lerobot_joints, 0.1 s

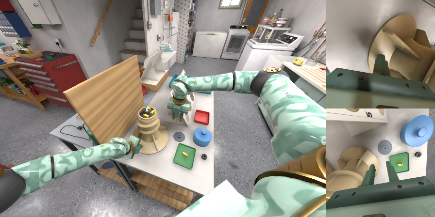R joints 96 54 -107 98 -118 89 -111, 473 -304 1005, 1 0 -100, -77 -64 0, 32. L joints 73 9 -112 76 59 -33 134, 492 -69 851, 32 -49 -81, 45 -67 59, 0. Torso joints 408. Base. Head -26 41. Camera 118 -38 1454, 68 -34 -65, -44 -90 0
{"right_j1.pos": 96.2, "right_j2.pos": 53.8, "right_j3.pos": -106.6, "right_j4.pos": 98.4, "right_j5.pos": -117.8, "right_j6.pos": 89.4, "right_j7.pos": -111.4, "right_grip.pos": 29, "left_j1.pos": 72.7, "left_j2.pos": 9.3, "left_j3.pos": -111.9, "left_j4.pos": 75.8, "left_j5.pos": 59.4, "left_j6.pos": -33.3, "left_j7.pos": 133.7, "left_grip.pos": 0, "t1.pos": 408.0, "forward.pos": 0.0, "left.pos": 0.0, "turn_left.pos": 0.0, "pan.pos": -26.4, "tilt.pos": 40.8}

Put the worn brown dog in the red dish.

{"right_j1.pos": 102.6, "right_j2.pos": 48.9, "right_j3.pos": -104.7, "right_j4.pos": 96.5, "right_j5.pos": -115.5, "right_j6.pos": 97.4, "right_j7.pos": -110.8, "right_grip.pos": 29, "left_j1.pos": 72.7, "left_j2.pos": 9.1, "left_j3.pos": -112.2, "left_j4.pos": 75.3, "left_j5.pos": 59.8, "left_j6.pos": -33.1, "left_j7.pos": 133.3, "left_grip.pos": 1, "t1.pos": 407.8, "forward.pos": 0.0, "left.pos": -0.1, "turn_left.pos": 0.0, "pan.pos": -26.4, "tilt.pos": 40.8}
